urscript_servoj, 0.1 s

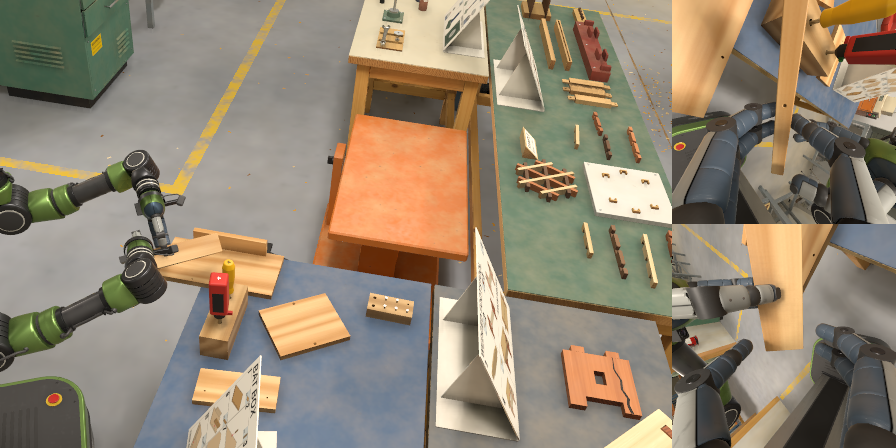R joints 0 1 114 81 -95 106, 466 -24 933, 9 65 -76, 12 -76 -63, 69, tips 0 -44 145, 12 42 146, -12 42 146. L joints -1 6 105 81 -88 105, 518 11 925, 12 -67 -73, -3 -74 67, 9, tips 0 14 144, 12 -13 146, -12 -13 146. Torso joints 578. Base. Camera 427 -1297 2108, 30 71 -64, 95 -31 9
servoj([0.0036, 0.0243, 1.9879, 1.4188, -1.6562, 1.8519]) # right
rq_move(115) # right
set_thumb([0.000, -0.044, 0.145]) # right
set_index([0.012, 0.042, 0.146]) # right
set_middle([-0.012, 0.042, 0.146]) # right
servoj([-0.0169, 0.1094, 1.8351, 1.4211, -1.5335, 1.8406]) # left
rq_move(236) # left
set_thumb([0.000, 0.014, 0.144]) # left
set_index([0.012, -0.013, 0.146]) # left
set_middle([-0.012, -0.013, 0.146]) # left
set_torso([0.578])
set_base([0.000, 0.000, 0.0000])

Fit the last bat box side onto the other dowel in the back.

servoj([0.0354, 0.0349, 2.0204, 1.4376, -1.6924, 1.8914]) # right
rq_move(114) # right
set_index([0.012, 0.043, 0.146]) # right
set_middle([-0.012, 0.043, 0.146]) # right
servoj([-0.0167, 0.1091, 1.8361, 1.4212, -1.5336, 1.8402]) # left
rq_move(255) # left
set_thumb([0.000, -0.015, 0.127]) # left
set_index([0.012, 0.013, 0.133]) # left
set_middle([-0.012, 0.013, 0.132]) # left
set_base([0.000, 0.000, -0.0001])
